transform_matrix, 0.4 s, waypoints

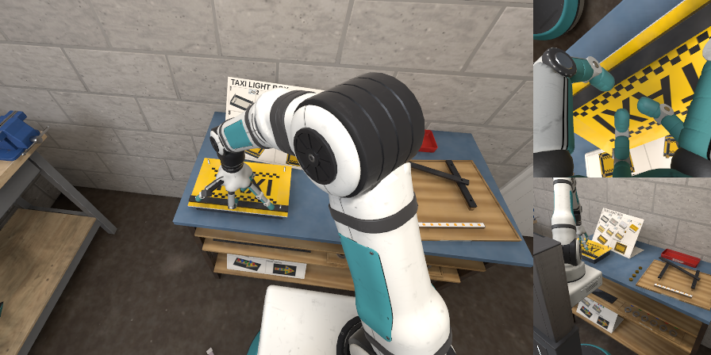R 446 352 105, 0 0 -100, 100 1 0, 36, tips 0 -26 132, 113 -36 129, 15 21 132, -15 21 132, -113 -37 129. Base. Head 8 53. Camera 15 199 796, 59 8 -80, 14 -99 0
matrix: -0.011 1.000 -0.002 0.446 1.000 0.011 0.004 0.352 0.004 -0.002 -1.000 0.105; gripper: 0.036; thumb: 0.000 -0.026 0.132; index: 0.113 -0.036 0.129; middle: 0.015 0.021 0.132; ring: -0.015 0.021 0.132; little: -0.113 -0.037 0.129
base: 0.000 0.000 0.000
head: 0.140 0.926

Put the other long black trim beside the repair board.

matrix: -0.020 1.000 -0.001 0.444 1.000 0.020 -0.006 0.352 -0.006 -0.001 -1.000 0.055; gripper: 0.035; index: 0.113 -0.037 0.129
head: 0.138 0.926
